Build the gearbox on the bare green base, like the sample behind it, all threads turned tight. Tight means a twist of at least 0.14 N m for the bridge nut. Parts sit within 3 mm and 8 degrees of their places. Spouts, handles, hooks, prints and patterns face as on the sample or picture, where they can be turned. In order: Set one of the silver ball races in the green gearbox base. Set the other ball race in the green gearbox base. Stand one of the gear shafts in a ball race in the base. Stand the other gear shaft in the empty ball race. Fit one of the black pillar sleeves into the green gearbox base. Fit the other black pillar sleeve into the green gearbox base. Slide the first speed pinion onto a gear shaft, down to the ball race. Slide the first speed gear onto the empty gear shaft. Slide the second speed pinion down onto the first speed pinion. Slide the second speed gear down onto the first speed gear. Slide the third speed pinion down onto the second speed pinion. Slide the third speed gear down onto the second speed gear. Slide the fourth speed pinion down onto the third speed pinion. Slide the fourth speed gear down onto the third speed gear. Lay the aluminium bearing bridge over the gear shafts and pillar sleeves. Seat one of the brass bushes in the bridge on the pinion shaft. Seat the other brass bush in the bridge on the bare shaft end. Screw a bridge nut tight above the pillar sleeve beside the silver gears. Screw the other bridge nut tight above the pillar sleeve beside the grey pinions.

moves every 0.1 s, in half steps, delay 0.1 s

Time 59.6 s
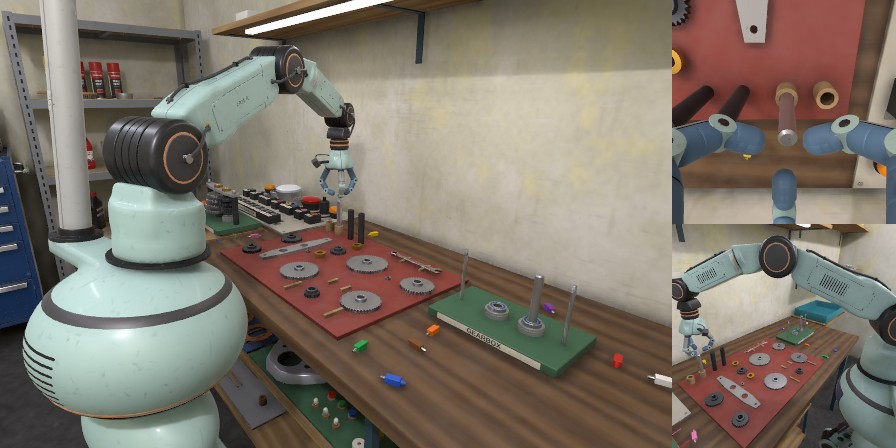C517 R501576568500600500486500599030t500477633i520511632m480512632e467485492

hold
hold
R500500500
R500502500
R500514502
R500530502498498500500
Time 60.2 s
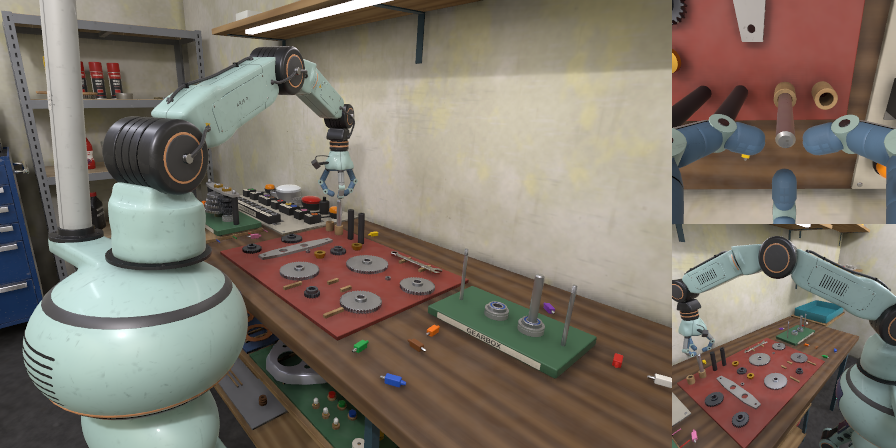C517 R501577568500600500486500599030t500477633i520511632m480512632e467485492

R500544502
R500552502
R500546500
R500532500
R500518500
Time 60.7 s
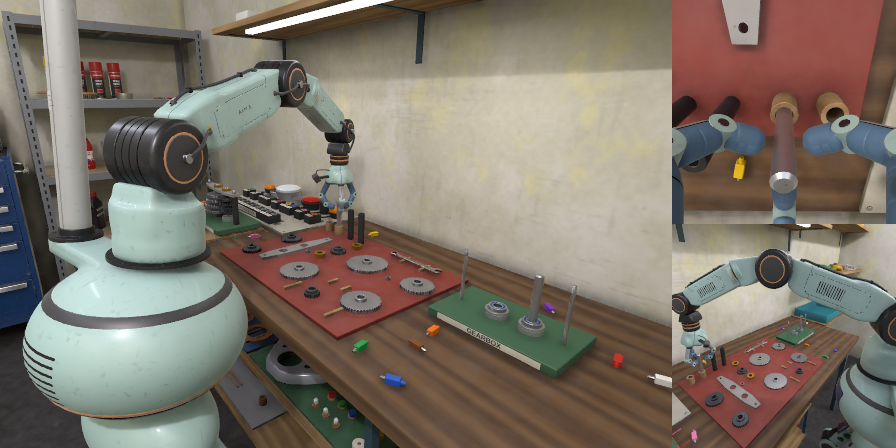C517 R501589568500600499485501599030t500477633i520511632m480512632e468492495

hold
R500500500
hold
Rt500505500i496498500m504497500
hold
Ri496498500
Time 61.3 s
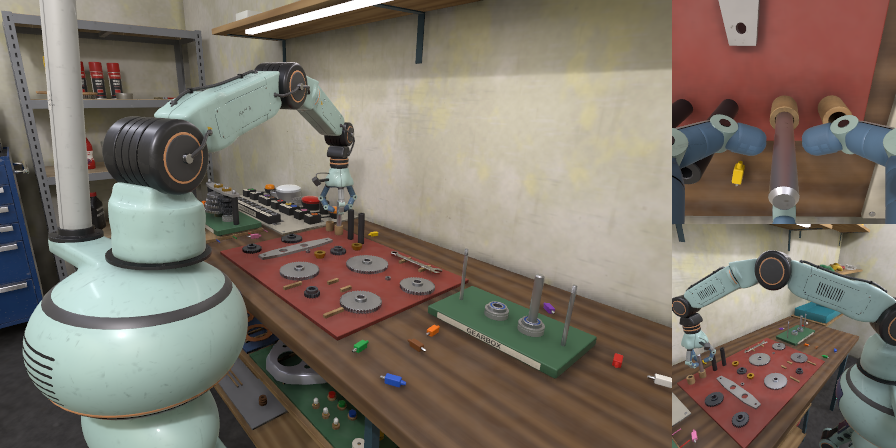C517 R501590568500600499485501599023t500481633i517510632m483510632e468492495

Rt500504500i496498500m504498500
Ri496498500m504498500
Rt500504500i496498500m504498500
Rt500504500i496498500m504498500
Rt500504500i496498500m504498500
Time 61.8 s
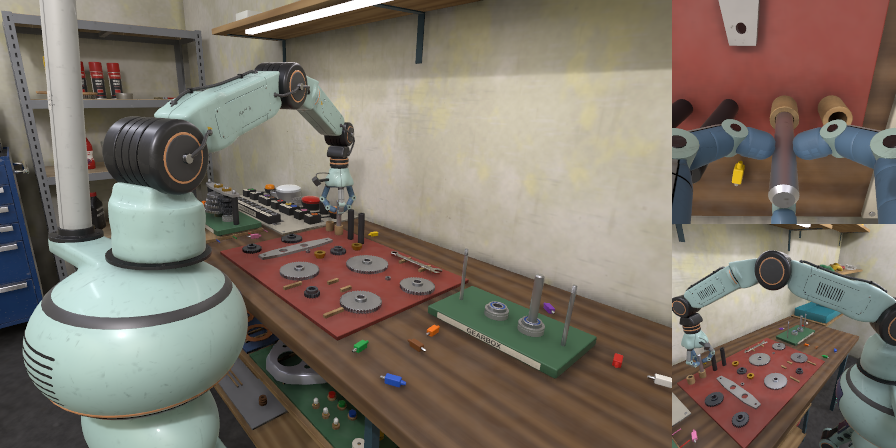C517 R501589568500600499485501599013t500486633i513508633m487507633e468492495

Rt500504497i494496496m507496496
Rt500514488i481488482m520488482
Rt500523479i472483466m528483466
Rt500525477i470483462m530483462
Rt500524477
hold
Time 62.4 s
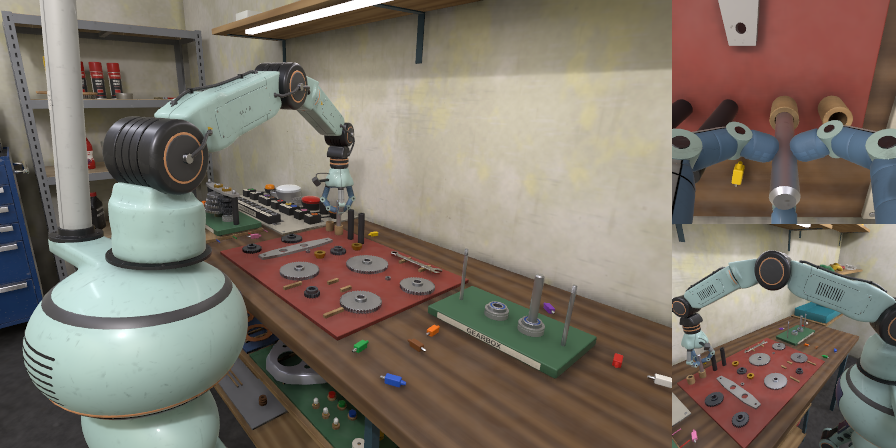C517 R501590568500600499485501599010t500487632i512507632m489507632e468493495

hold
R500482500i469482462
R500462500
R500440498
R501426496
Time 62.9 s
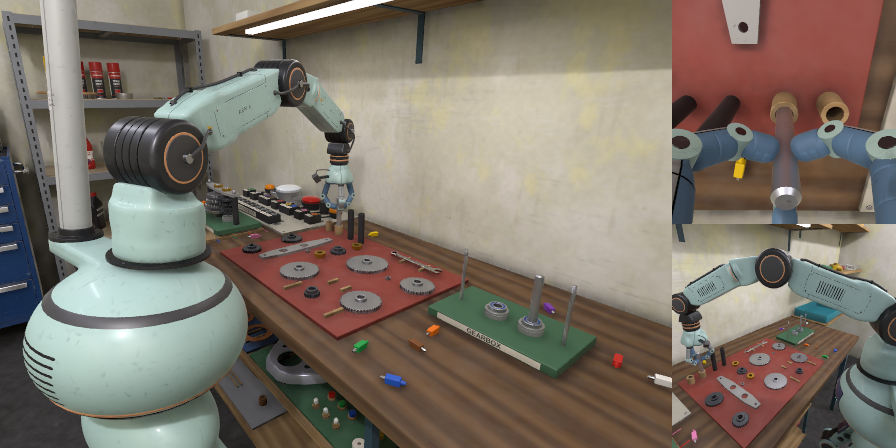C517 R501582568500600500485500599010t500488632i512507632m489507632e467488494

R505408488
R513400476
R525410457
R535428440
R546456423
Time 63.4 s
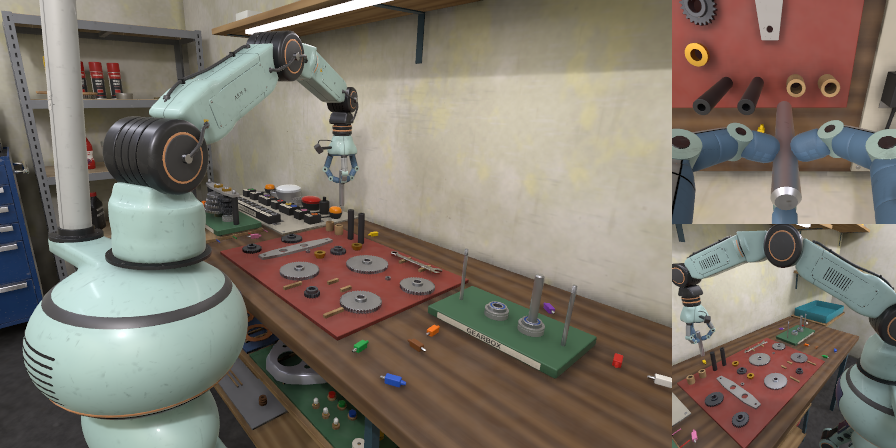C517 R506559559500600500485500599010t500488632i512507632m489507632e468472484

R553480411
R558492406
R558492406
R554492407
R554492407
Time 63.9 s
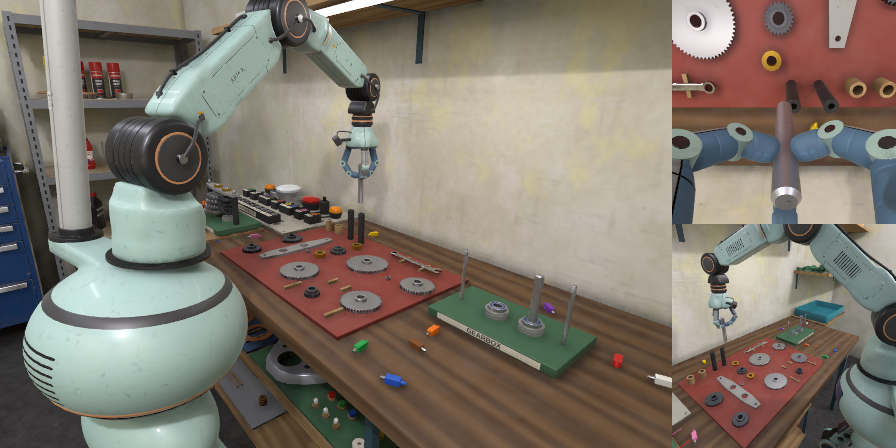C517 R520556537500600500485500599010t500488632i512507632m489507632e472459470

R556492407
R558492406
R556492407
R556492407
R556492407
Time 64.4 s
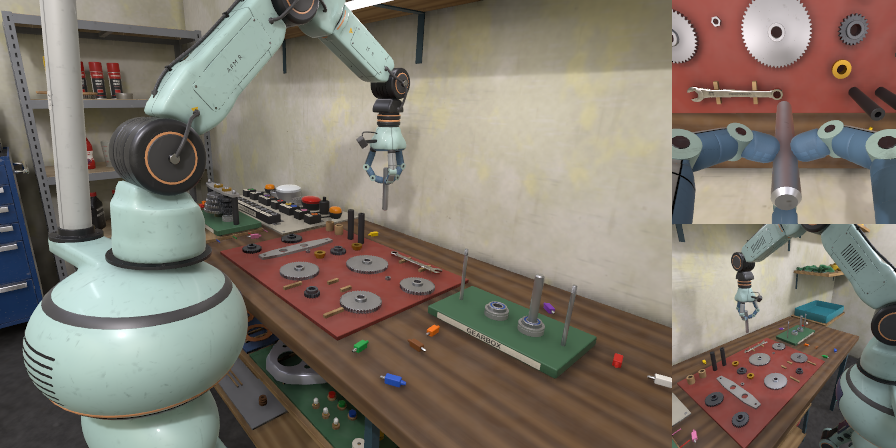C517 R536554511500600500485500599010t500488632i512507632m489507632e477453457

R556492407
R557492409
R557494409
R556492407t500523478i469483461m530482461
R556492407
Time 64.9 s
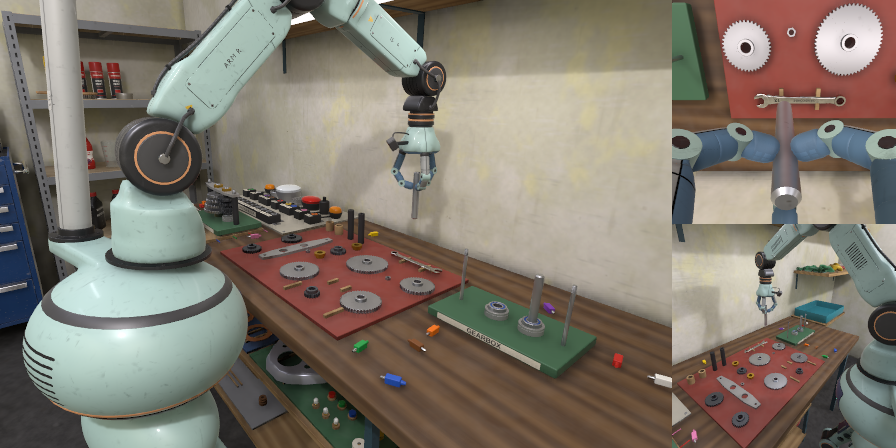C517 R552552485500600500485500599010t500488632i512507632m489507632e483451446

R554492407
R556494407
R557492409
R557492409
R555492409
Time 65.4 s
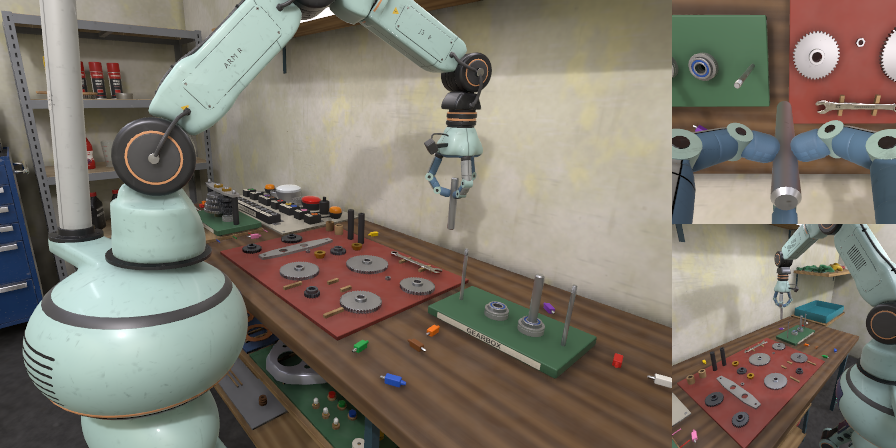C517 R568550460500600500485500599010t500488632i512507632m489507632e491454436

R555496409
R555504409
R550520416
R533556447
R514586480
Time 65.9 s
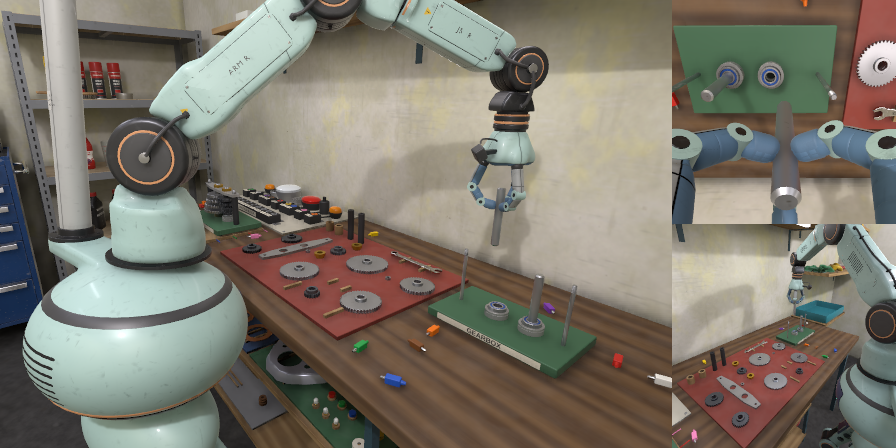C517 R582555435500600500485500599010t500488632i512507632m489507632e501462427

R503590497
R500578500
R498560500
R500538500
R500518500
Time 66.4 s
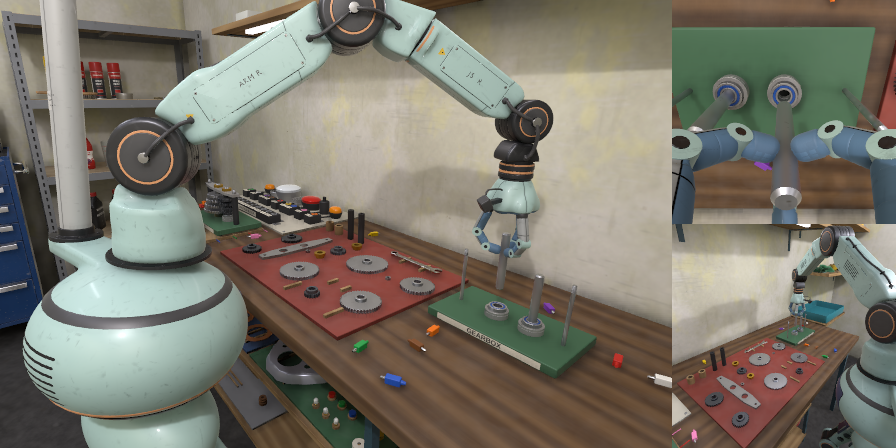C517 R583575435500600500485500599010t500488632i512507632m489507632e506469427

hold
hold
hold
R500516502
R502532501t500523479
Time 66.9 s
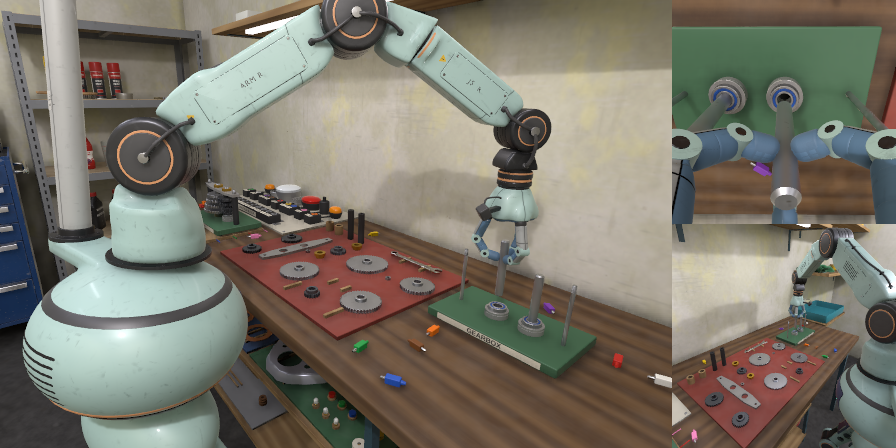C517 R583578435500600500485500599010t500488632i512507632m489507632e507470428

R502532500
R500524500
R500522500
R500524500
R498530500
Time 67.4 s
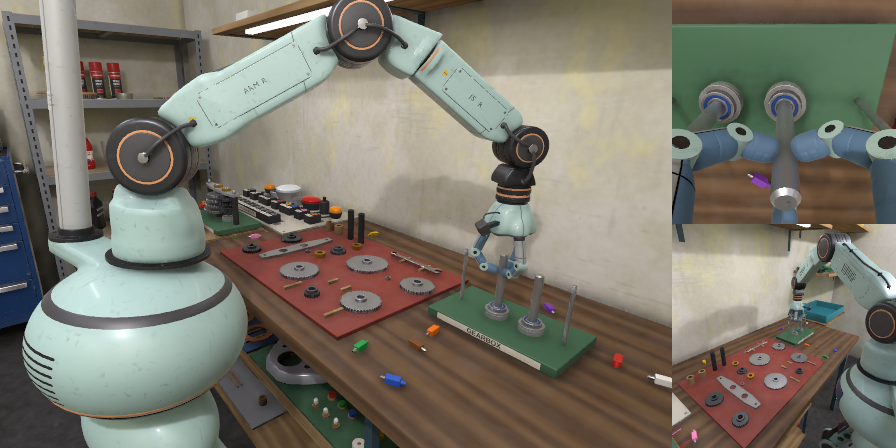C517 R583583435501600500485500599010t500488631i512507632m489507632e509474428

R498534500
R500538500500500502500
R500538500
hold
R498524500t500523478i469482464m530482463
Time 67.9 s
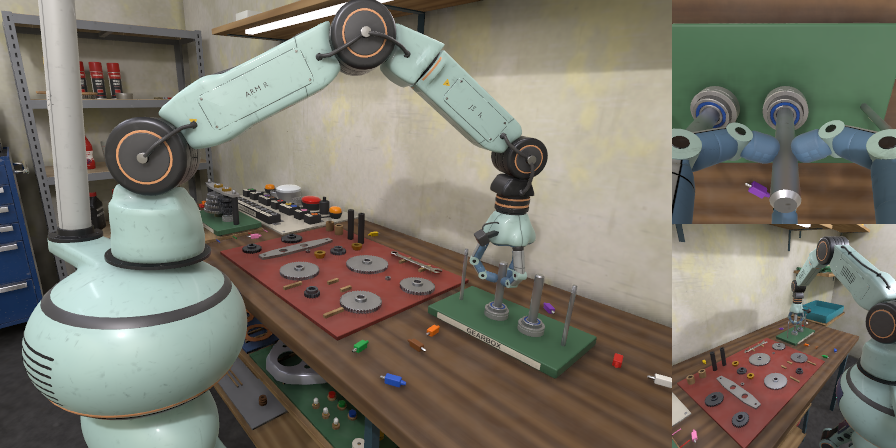C517 R583587435501600500485500599011t500488631i512508631m489507631e510476428

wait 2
R498516500t500513490i481489484m519489484
R498508500t500501500i499499500m501500500
R498502500t500498500i501501500m499501500
R498500500t500496500i503502500m497502500
R500500500t500489500i509505500m491505500
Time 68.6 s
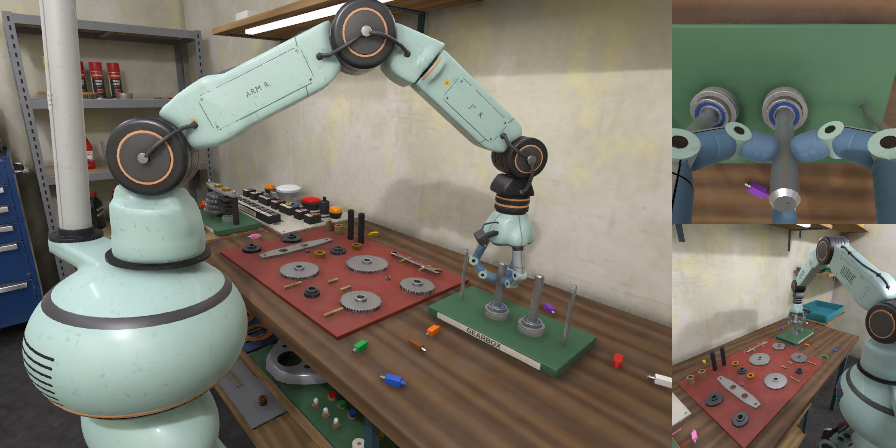C517 R583587435500600500485500599014t500485631i513508632m487508632e510476428

R500496500t500488501i511506501m489506501
R500480500t500492501i507504501m492505501
R500464500m497502501
R498442499
R495428505t500501500
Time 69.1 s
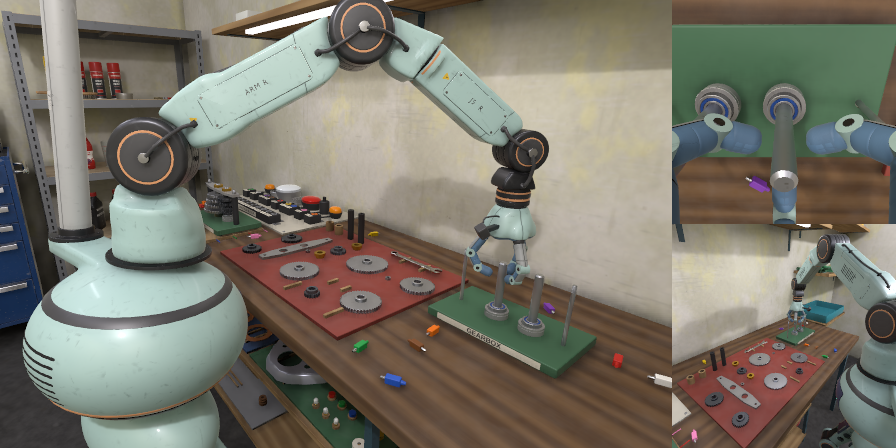C517 R583579435500600500485500599035t500474632i522513632m478513633e508472428

R481432531
R463450562
R452472583
R445490591500502500500
R444500595
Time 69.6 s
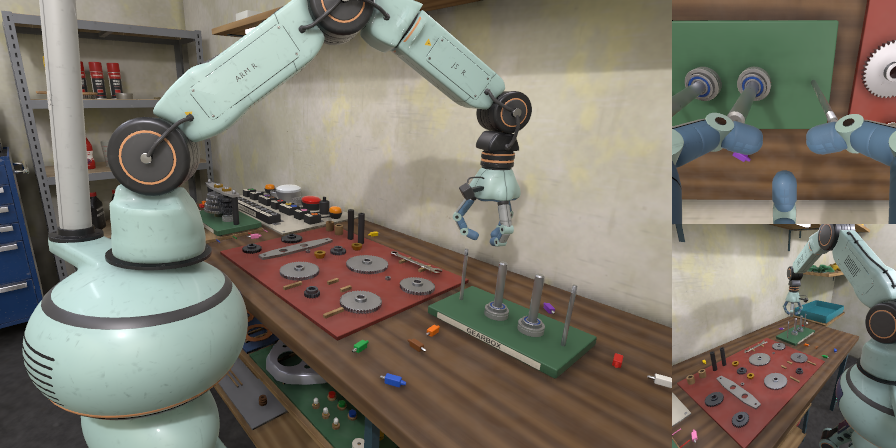C517 R574568449500600500485500599034t500475632i522513632m478513633e498461435

R444502595
R445502597
R444504595500502502500
R444506595
R446508593
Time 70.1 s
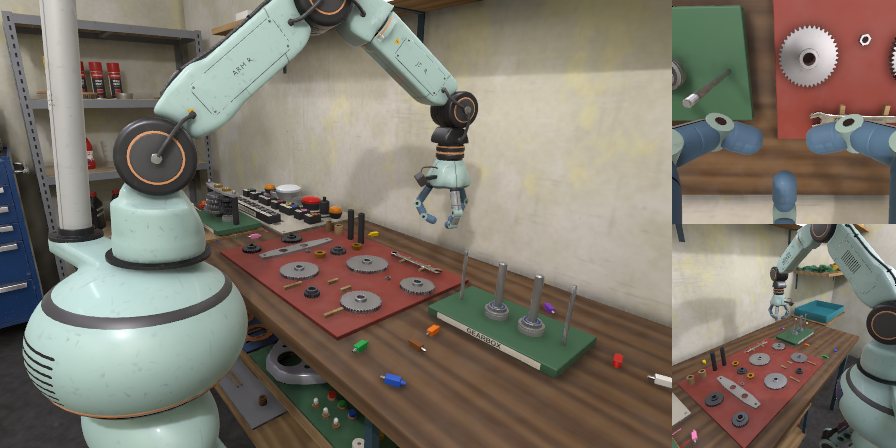C517 R557568478500600499487501599034t500475632i522513632m478513633e490458447

R444510593
R444510595502502500500
R446510595
R444510595
R442510596500500502500
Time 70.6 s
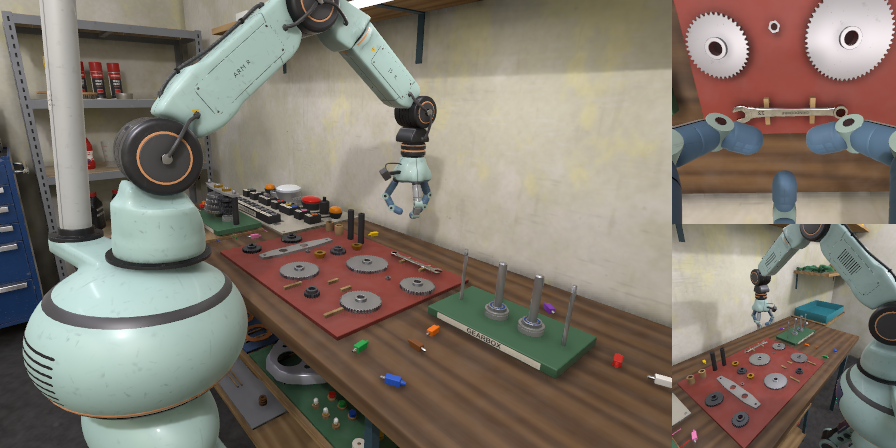C517 R541571504500600500488500599034t500475632i522513632m478513633e484460460

R444508593
R444510595
R446508595502502500500
R444510595
R444508595
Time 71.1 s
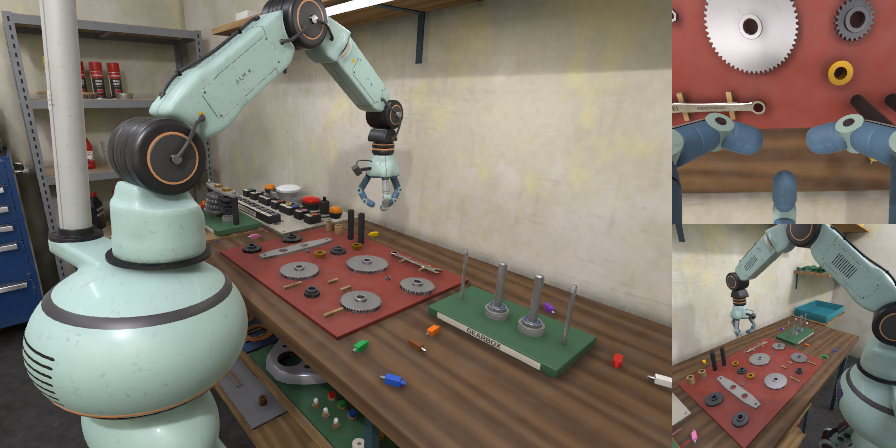C517 R526573530500600500489500599034t500475632i522513632m478513633e478466473

R444510595
R446510593500502502500
R455514578
R464520564
R475526543502500500500
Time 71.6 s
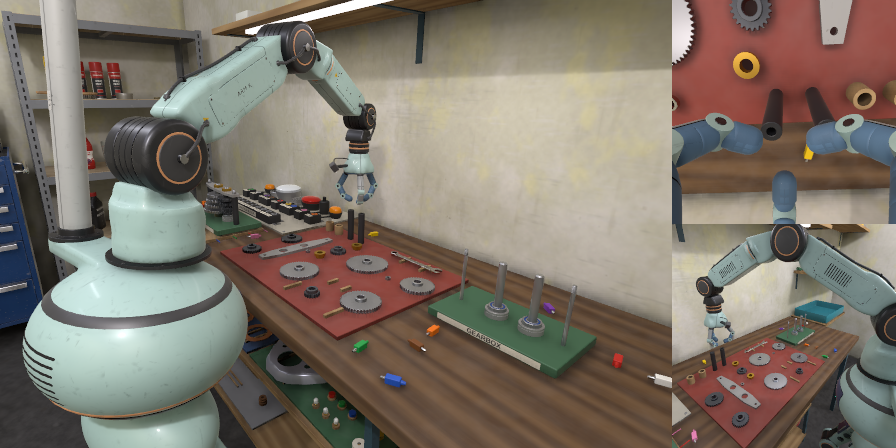C517 R513576552499600499490501599034t500475632i522513632m478513633e473477485

R487528524
R496516509
R499506502
hold
hold
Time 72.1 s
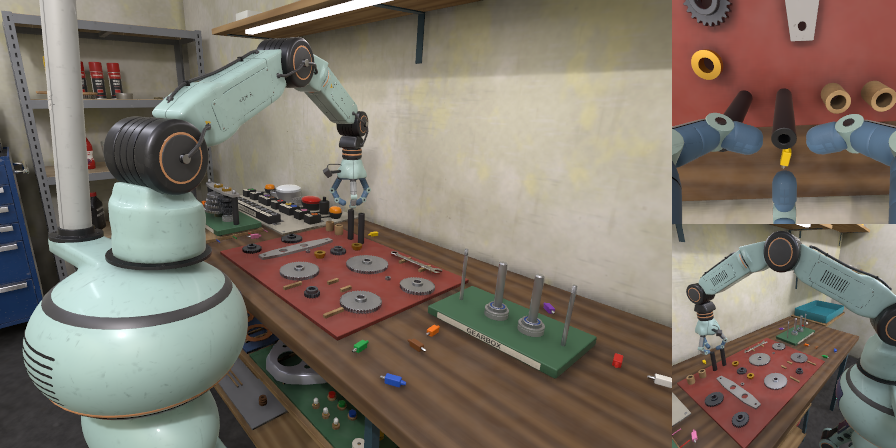C517 R510581556500600500490500599034t500475632i522513632m478513633e472481487

R500514500
R500528498500502500500
R500540498
R500544500
R500540500
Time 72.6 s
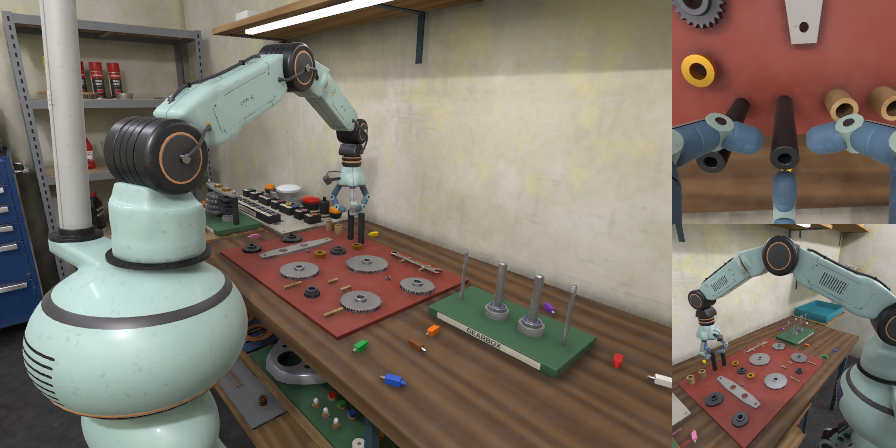C517 R510589556500600500491500600034t500475632i522513632m478513633e473485489

R500530502
R500516500
hold
hold
R500500500
Rt500504500i496497500m504497500
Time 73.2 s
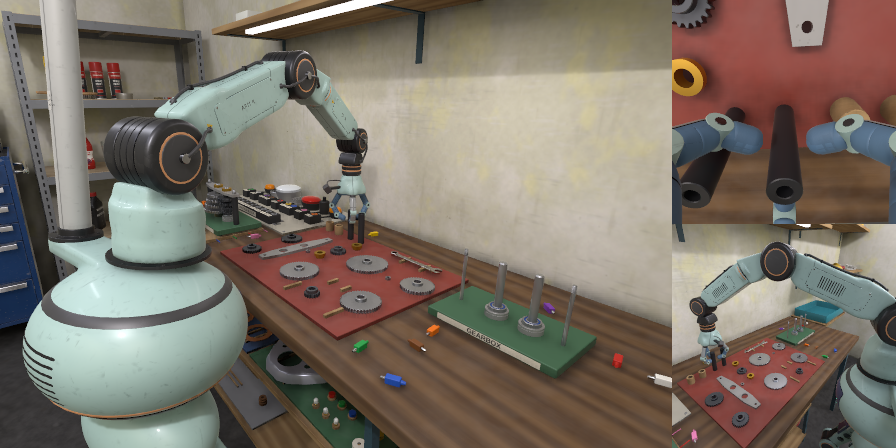C517 R510593556500600500491500600034t500475632i522513632m478513633e473487490

hold
Rt500504500m504497499
Rt500503500i496498500m505497499
Rt500503500i496498500m505497500
Rt500503500i496498500
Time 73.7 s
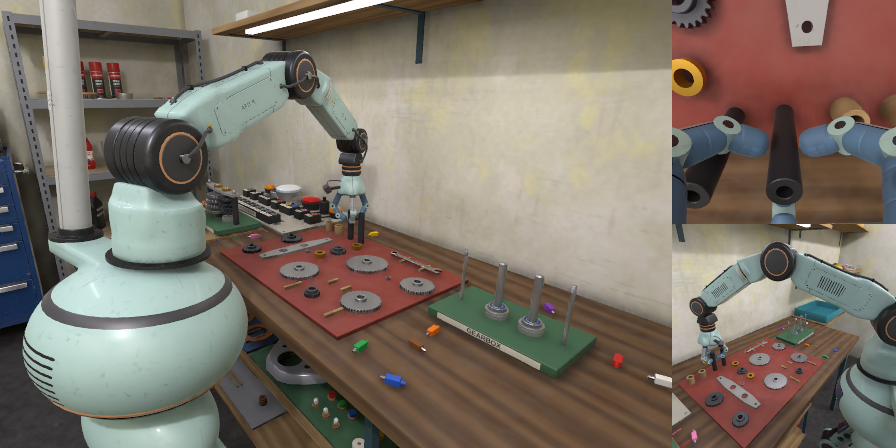C517 R510593556500600500491500600021t500481632i517510632m484509632e473487490

Rt500503500i496498500m504498500
Rt500504500i496498500m500501500
Rt500504500i500501500m499500499
Rt500501499i497498498m504498498
Rt500503497i493496495m509494494
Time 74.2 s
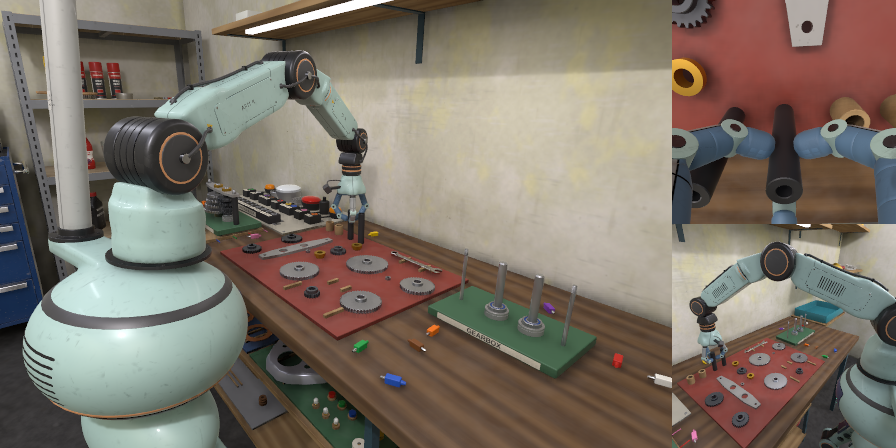C517 R510593556500600500491500600016t500484632i514508633m486508633e473487490

Rt500505495i489493492m513493492
Rm511494493
Ri490495494m510495494
Ri490496494
hold
Rt500505497
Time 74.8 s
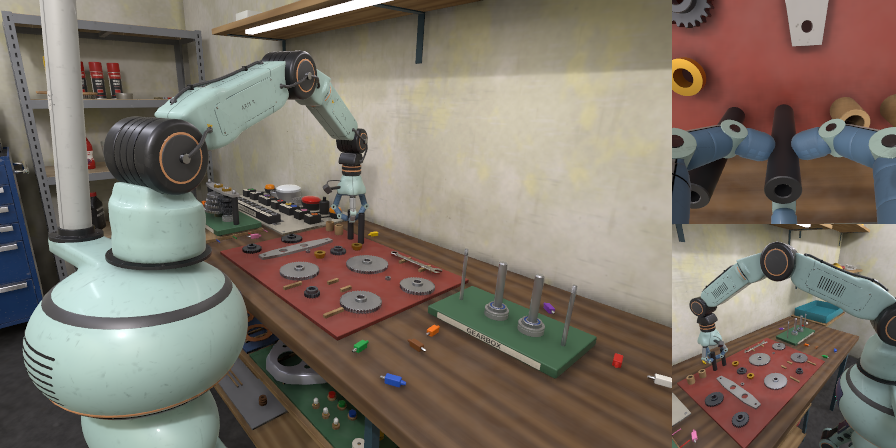C517 R510593556500600500491500600014t500484631i514507632m487507632e473487490

R500496500
R500484500
R500466500
R500444498
R499428496
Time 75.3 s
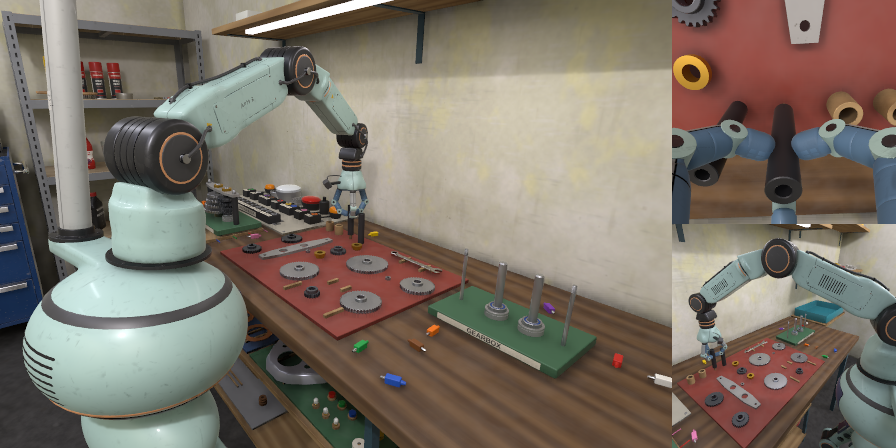C517 R510584556500600500491500600014t500484631i514507632m487507632e473483488

R503412493t500506496i489496493m510494493
R507404488t500507496i488495492m511493492
R519408469500498500500t500508495i487494491m512492491
R533426447i486494490m513492490
R546454425
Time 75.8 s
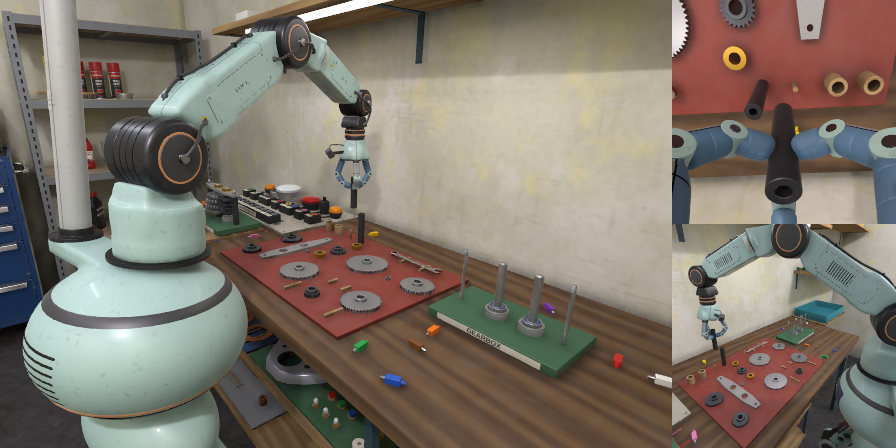C517 R515562549500600501490500599014t500484631i513507632m487507632e471468480

R554480413
R557490409
R555492411
R557492411498498500500t500507496i488495492m511493492
R557492409t500508495i487495491m512492491
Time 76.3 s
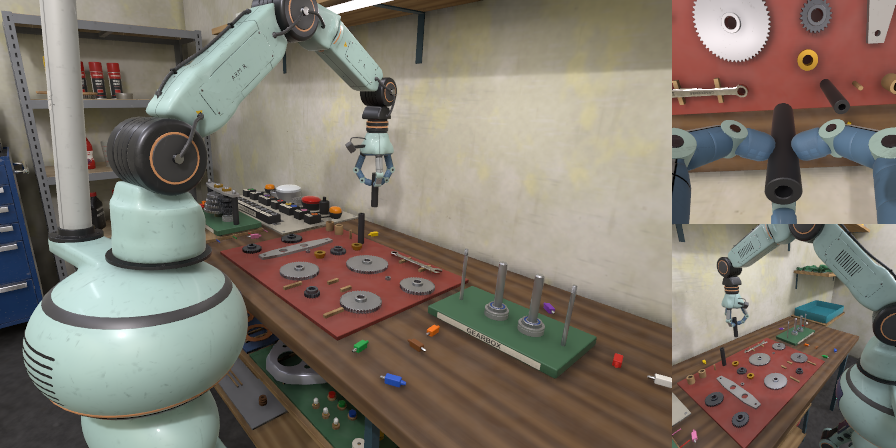C517 R530559525500600500489499599014t500484631i513507632m487507632e477459466

R555492411t500507496i488495492m511493492
R557494409t500508495i487495491m512492491
R557494411i486494490m513492490
R557494411
R557492411500498498500m513492491
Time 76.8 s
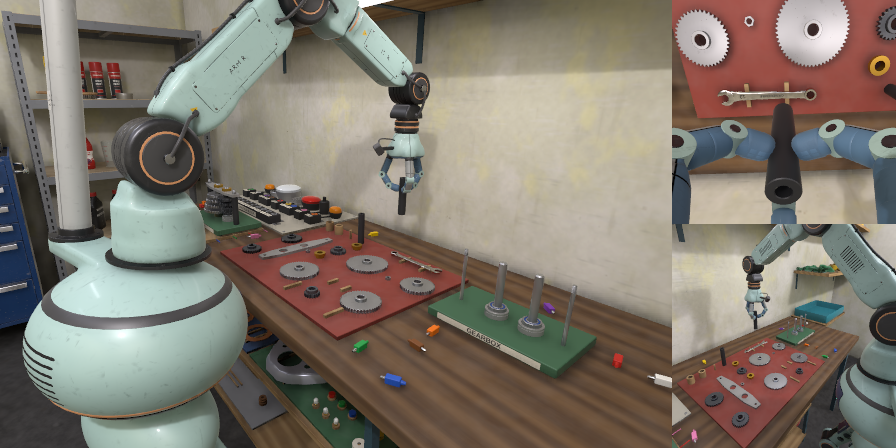C517 R547557498499600500489500599014t500484631i513507632m487507632e482455455

R557492409
R555492409
R557492409
R557492411
R557492411498498500500
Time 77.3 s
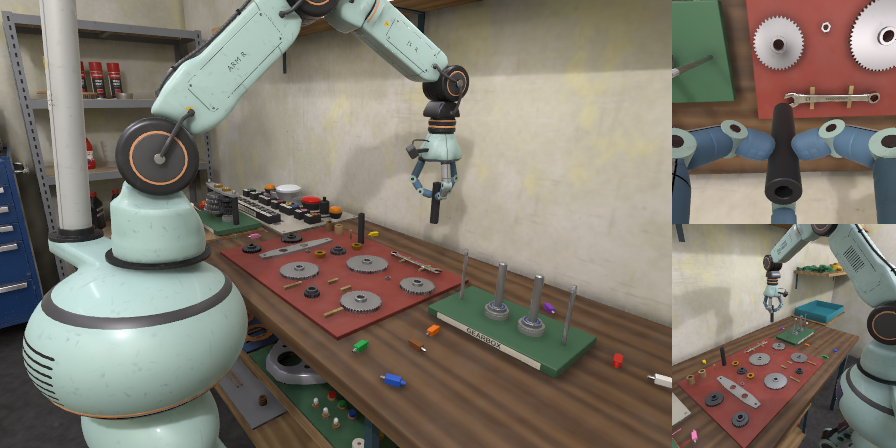C517 R562555475500600501488499599014t500484631i513507632m487507632e489455444

R555492411
R557494411
R557494409
R557494411
R557496411
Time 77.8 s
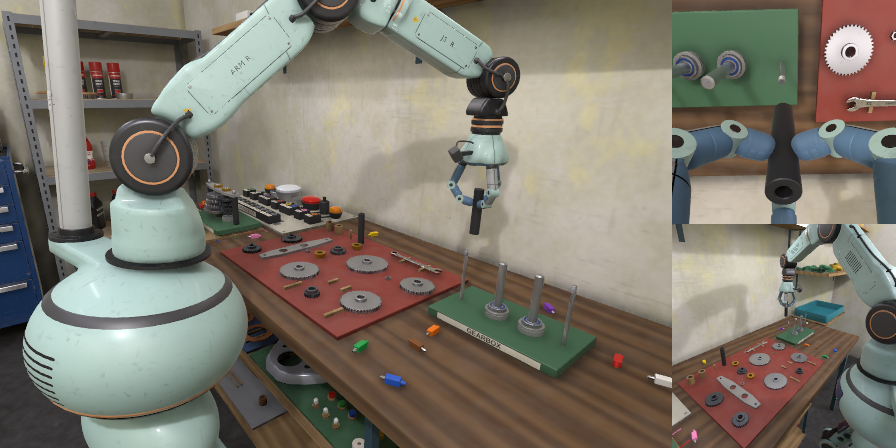C517 R579553448499600500487500599014t500484631i513507632m487507632e497459433

R557498409500498498500
R557500409
R557500409
R555500413
R554498415
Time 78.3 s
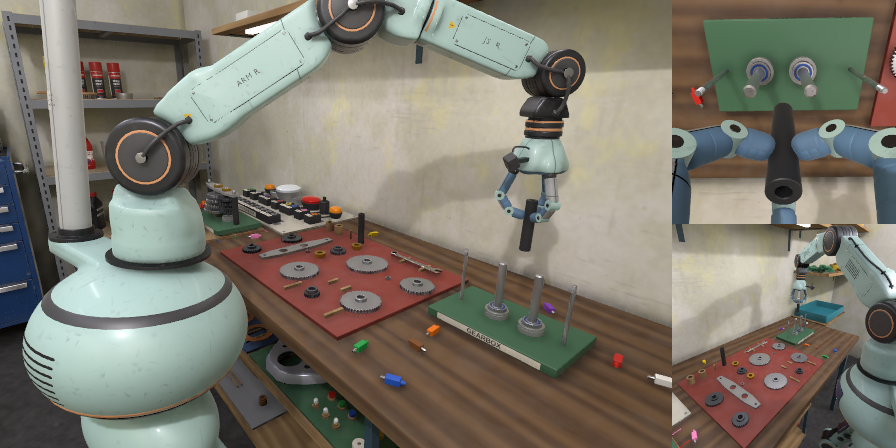C517 R593553426500600501486499599014t500484631i513507632m487507632e508471422

R548500423
R540500435500498500500
R530500454
R519500469
R508500484
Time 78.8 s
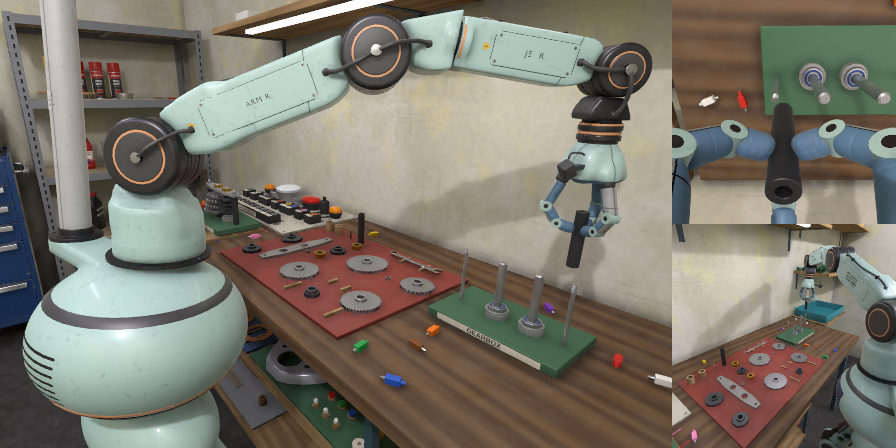C517 R603553409500600501485499599014t500484631i513507632m487507632e516485413

R503500495
hold
hold
R500518502
R503534503
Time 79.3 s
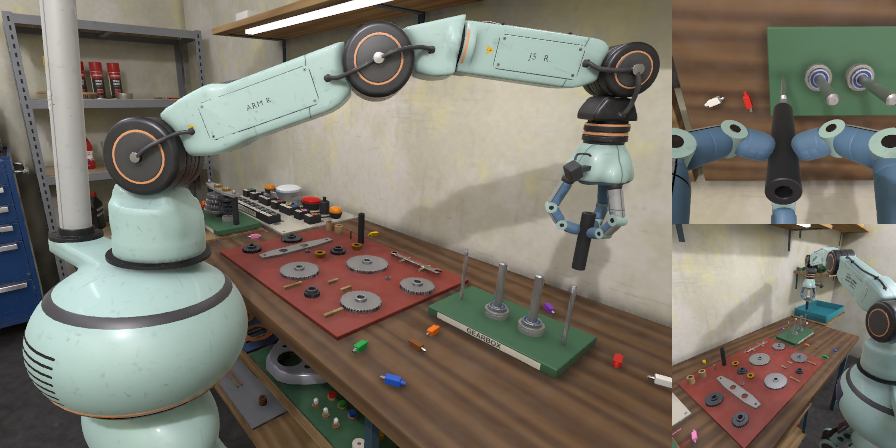C517 R603555409500600501485499599014t500484631i513507632m487507632e516487413

R503536503
R500530502498500500500
R500524500
R500516500
R500508500t500507496i487496492m511493492
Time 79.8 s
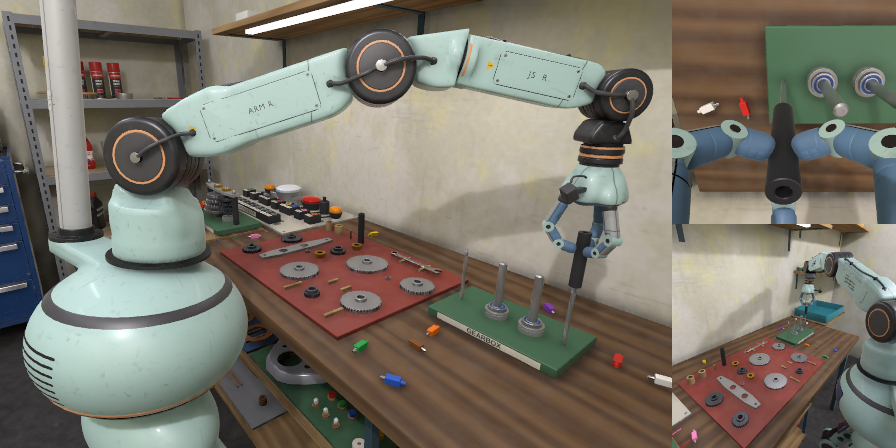C517 R604562410500600500485500599014t500484631i513507632m487507632e517489413

Rt500505497i489497494m509494494
hold
hold
R500514500
R500534500
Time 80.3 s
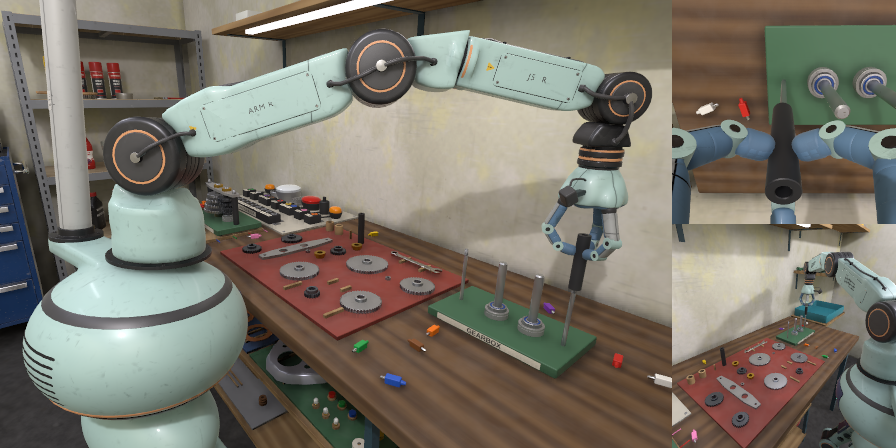C517 R604565410500600500485500599014t500484631i513508632m487507632e517489413

R500552500
R502564500
R500574498
R500572500t500506496i490496493m510494493
R500564500t500506497m510495494
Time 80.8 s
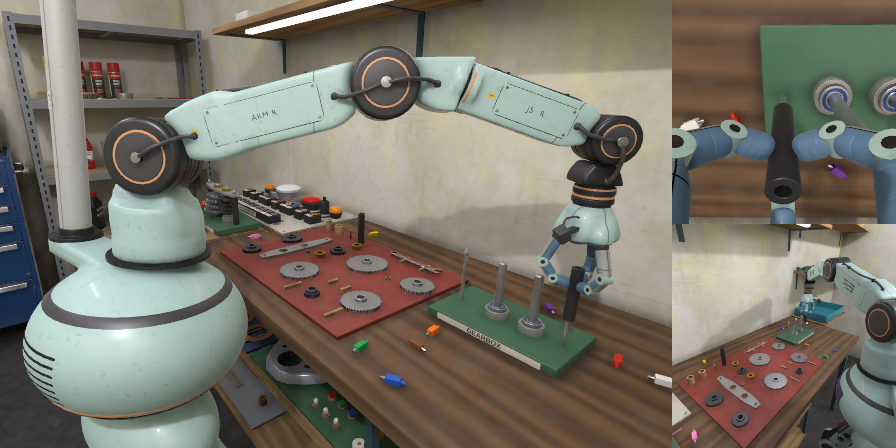C517 R604581410499600500485500599014t500484632i513508632m487507632e520496413

R502554500
R502540500
R500528500
R500514500
hold
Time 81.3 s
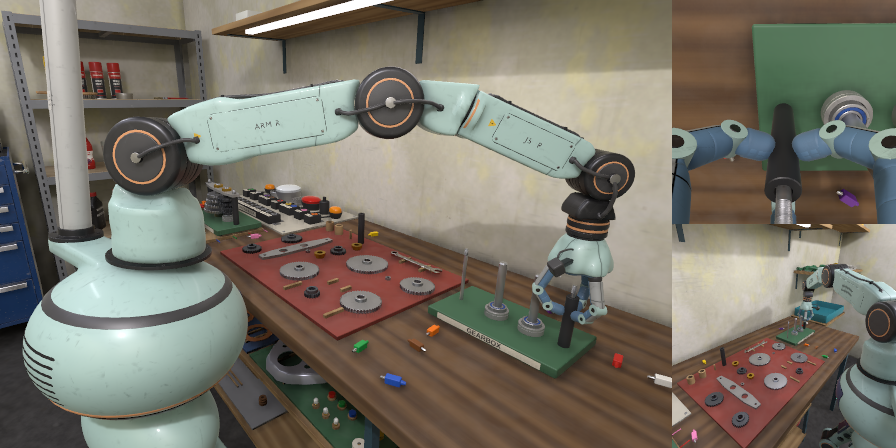C517 R604590410500600500485500599014t500484632i513508632m487507632e521501413

Rt500506496i489495493m511494493
R500504500500500500500t500508495i488494491m512493491
Ri486494490m514493490
hold
Rt500506496i490495493m511494493
R500502500t500502499i496498498m504498498
R500500500t500499500i501500500m499500500
Rt500497500i503502500m497502500
R500500500t500495500i504503500m496503500
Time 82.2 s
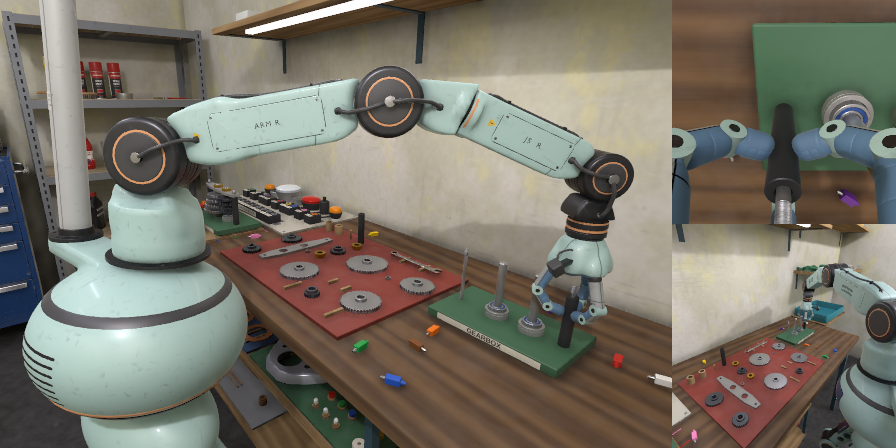C517 R604590410500600500485500599017t500483632i515508632m486508632e521500413

Rt500491501i508505500m491505500
R500496500t500493501i506504501m493504500
R500482500t500496500
R500462500m499501500
R500442500
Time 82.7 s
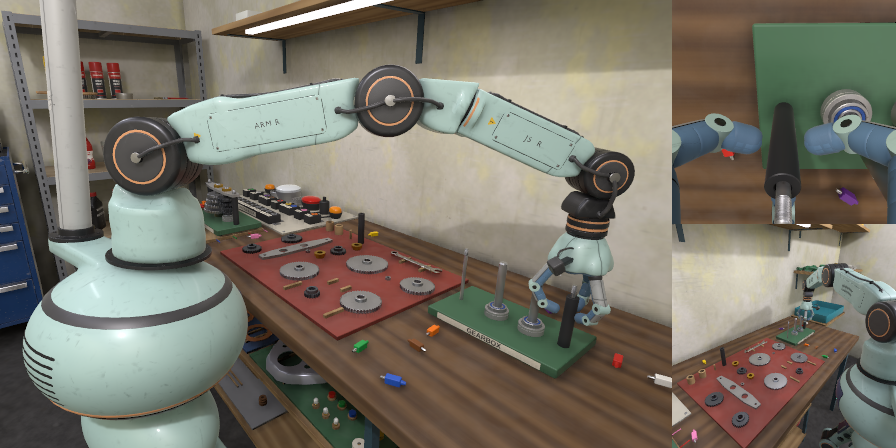C517 R604586410500600500485500599034t500475632i521513633m478512632e520498413

R497428503
R486420520t500500501
R475426541
R458452567
R446482585
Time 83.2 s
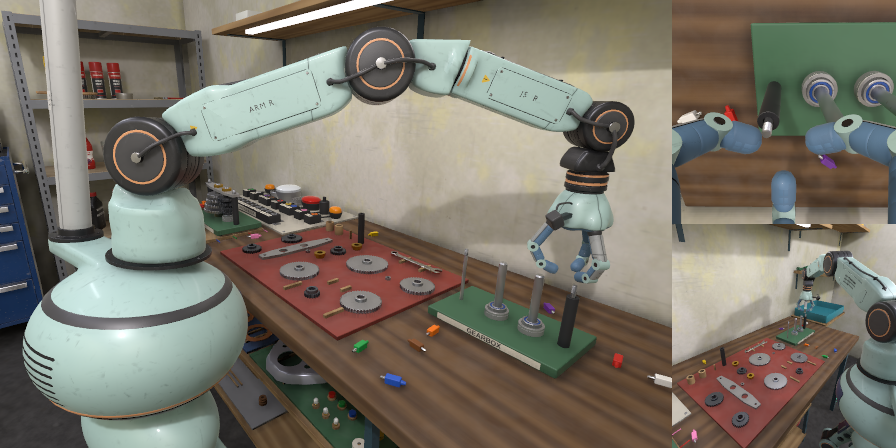C517 R598568418500600500485500599034t500474633i521513633m478512632e514481418

R443496591
R442500594
R442500594
R442500594
R442500596
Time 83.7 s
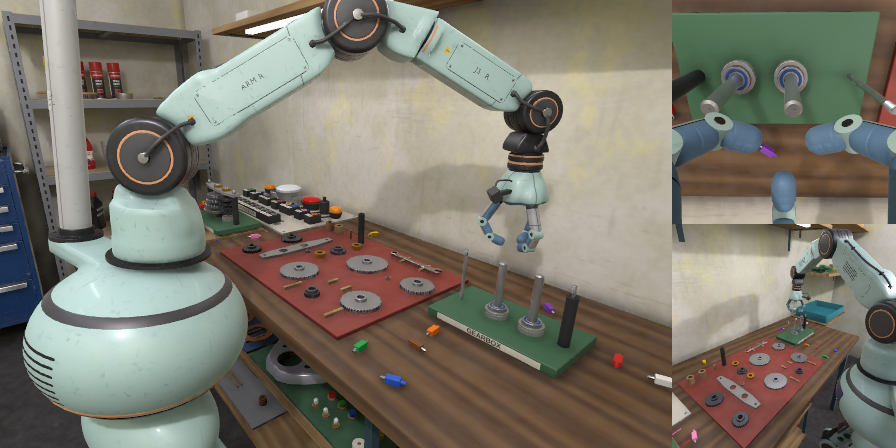C517 R582568444500600499485501599034t500474633i521513633m478512632e504467432

R444500593
R442502594
R442502594
R443502591
R442506594
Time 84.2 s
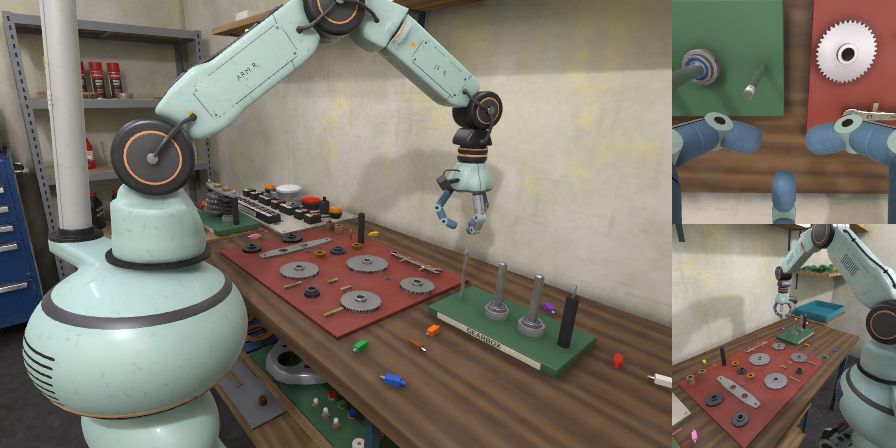C517 R568568467500600499485501599034t500474633i521513633m478512632e495461444

R442510594
R444510593
R444510593
R443510591
R442512594
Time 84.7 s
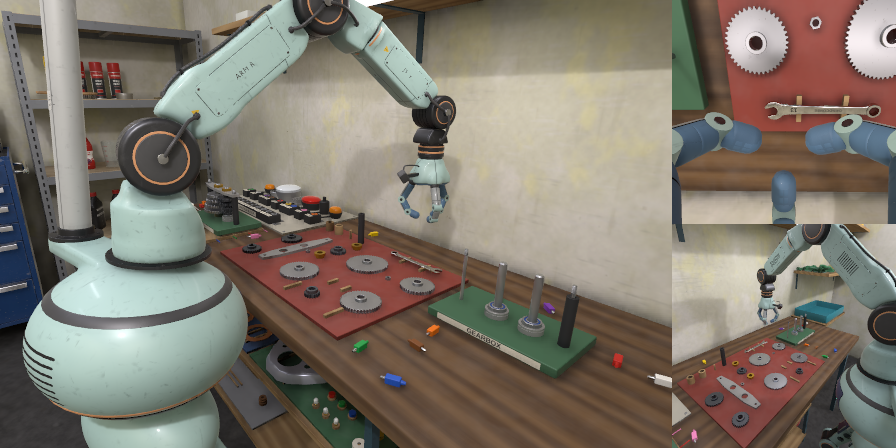C517 R550571495500600499485501599034t500474633i521513633m478512632e488461456

R442512594
R444512593
R445512591
R444512593
R443510591
